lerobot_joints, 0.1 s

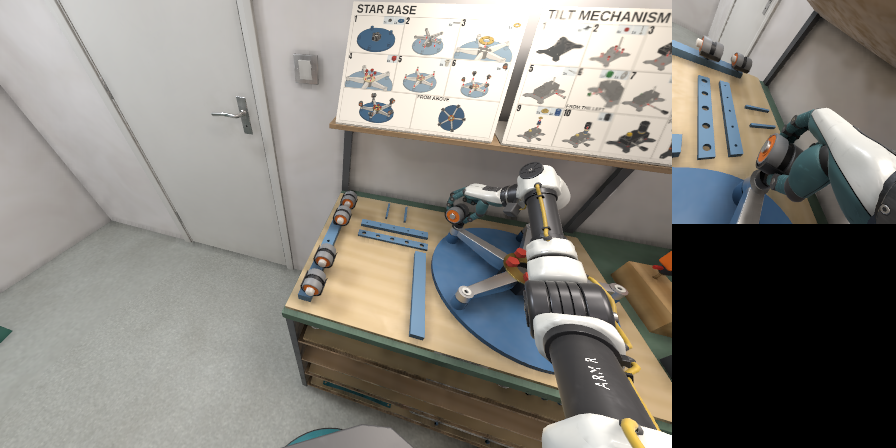R joints 56 47 53 72 -74 -51, 616 -543 140, 26 13 -96, 87 40 29, 46, tips 15 16 124, 23 77 125, 8 78 125, -10 43 56, -22 42 51. Torso joints 246. Base. Head -13 35. Camera 139 -25 608, 72 -18 -67, -22 -98 2
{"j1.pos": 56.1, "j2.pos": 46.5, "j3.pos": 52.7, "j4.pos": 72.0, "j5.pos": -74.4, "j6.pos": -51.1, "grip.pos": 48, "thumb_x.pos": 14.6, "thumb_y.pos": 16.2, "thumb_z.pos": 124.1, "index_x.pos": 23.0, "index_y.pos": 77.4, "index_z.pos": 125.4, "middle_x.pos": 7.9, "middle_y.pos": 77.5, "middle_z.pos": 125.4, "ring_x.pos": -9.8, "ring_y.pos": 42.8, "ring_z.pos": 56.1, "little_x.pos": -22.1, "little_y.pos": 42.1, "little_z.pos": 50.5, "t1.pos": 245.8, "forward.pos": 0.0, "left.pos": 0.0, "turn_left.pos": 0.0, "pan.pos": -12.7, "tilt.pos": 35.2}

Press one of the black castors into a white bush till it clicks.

{"j1.pos": 55.7, "j2.pos": 46.3, "j3.pos": 51.3, "j4.pos": 72.9, "j5.pos": -73.3, "j6.pos": -52.7, "grip.pos": 32, "thumb_x.pos": 21.6, "thumb_y.pos": 73.5, "thumb_z.pos": 96.2, "index_x.pos": 19.9, "index_y.pos": 44.2, "index_z.pos": 114.4, "middle_x.pos": 4.8, "middle_y.pos": 45.2, "middle_z.pos": 112.0, "ring_x.pos": -9.9, "ring_y.pos": 43.0, "ring_z.pos": 56.1, "little_x.pos": -21.5, "little_y.pos": 41.3, "little_z.pos": 50.9, "t1.pos": 245.7, "forward.pos": -0.1, "left.pos": -0.2, "turn_left.pos": 0.0, "pan.pos": -12.7, "tilt.pos": 35.2}
